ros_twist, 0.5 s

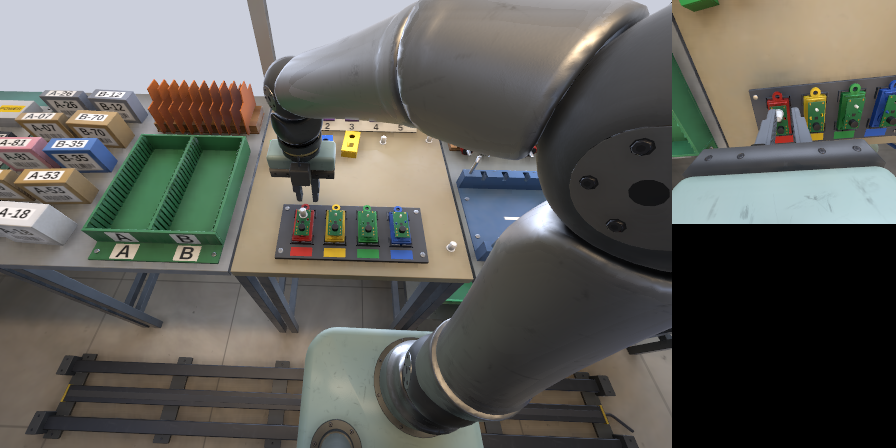R 351 227 77, 0 0 -100, 0 -100 0, 21. Camera 2 154 513, 54 3 -84, 5 -100 0

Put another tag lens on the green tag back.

twist: {linear: {x: 0.193, y: -0.134, z: 0.024}, angular: {x: 0.01, y: 0.00, z: -0.16}}
gripper: {position: 0.021}
